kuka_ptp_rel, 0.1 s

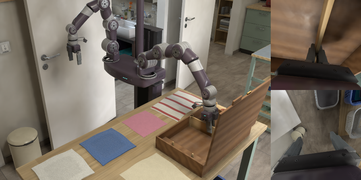R joints 13 -5 13 122 0 50 -13, 326 -254 234, 0 0 -100, 0 100 0, 94. L joints 84 54 5 76 -2 33 7, 114 724 49, 0 19 -98, -100 2 0, 12. Torso joints 752. Base. Camera 1259 1303 953, -62 -63 -47, -72 70 0

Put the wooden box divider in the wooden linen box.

R: PTP_REL {A1 0.06, A2 0.00, A3 0.00, A4 -0.01, A5 0.02, A6 0.00, A7 -0.07}
L: PTP_REL {A1 0.00, A2 -0.40, A3 -0.06, A4 0.20, A5 0.01, A6 0.25, A7 -0.02}
L: GRIP(0.1)
